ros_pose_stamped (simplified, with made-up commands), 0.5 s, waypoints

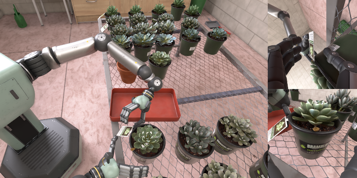R 689 181 122, 33 93 -19, 94 -30 19, 126, tips 0 -100 127, 23 99 130, 0 99 130, -23 99 130. L 607 288 130, -4 -92 -39, 66 27 -70, 49, tips 0 35 145, 23 -32 146, 0 -33 146, -23 -33 146. Camera 816 -37 801, -35 57 -74, 84 55 3
right_pose: {position: {x: 0.6890, y: 0.1808, z: 0.1221}, orientation: {x: -0.583, y: -0.502, z: -0.554, w: 0.316}}
right_gripper: {position: 0.1261}
right_thumb: {thumb_x: 0.0000, thumb_y: -0.1005, thumb_z: 0.1265}
right_index: {index_x: 0.0230, index_y: 0.0994, index_z: 0.1305}
right_middle: {middle_x: 0.0000, middle_y: 0.0994, middle_z: 0.1305}
right_ring: {ring_x: -0.0230, ring_y: 0.0994, ring_z: 0.1305}
left_pose: {position: {x: 0.6075, y: 0.2881, z: 0.1295}, orientation: {x: 0.305, y: 0.776, z: -0.522, w: 0.181}}
left_gripper: {position: 0.0494}
left_thumb: {thumb_x: 0.0000, thumb_y: 0.0346, thumb_z: 0.1449}
left_index: {index_x: 0.0230, index_y: -0.0321, index_z: 0.1465}
left_middle: {middle_x: 0.0000, middle_y: -0.0325, middle_z: 0.1465}
left_ring: {ring_x: -0.0230, ring_y: -0.0325, ring_z: 0.1465}

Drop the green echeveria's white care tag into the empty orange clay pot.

right_pose: {position: {x: 0.7118, y: 0.2306, z: 0.0817}, orientation: {x: -0.586, y: -0.500, z: -0.555, w: 0.314}}
right_thumb: {thumb_x: 0.0000, thumb_y: -0.1007, thumb_z: 0.1273}
right_index: {index_x: 0.0230, index_y: 0.0999, index_z: 0.1301}
right_middle: {middle_x: 0.0000, middle_y: 0.0999, middle_z: 0.1301}
right_ring: {ring_x: -0.0230, ring_y: 0.0999, ring_z: 0.1301}
left_pose: {position: {x: 0.6060, y: 0.2606, z: 0.1171}, orientation: {x: 0.305, y: 0.776, z: -0.522, w: 0.182}}
left_gripper: {position: 0.0490}
left_thumb: {thumb_x: 0.0000, thumb_y: 0.0344, thumb_z: 0.1449}
left_index: {index_x: 0.0230, index_y: -0.0325, index_z: 0.1465}
left_middle: {middle_x: 0.0000, middle_y: -0.0323, middle_z: 0.1466}
left_ring: {ring_x: -0.0230, ring_y: -0.0323, ring_z: 0.1465}
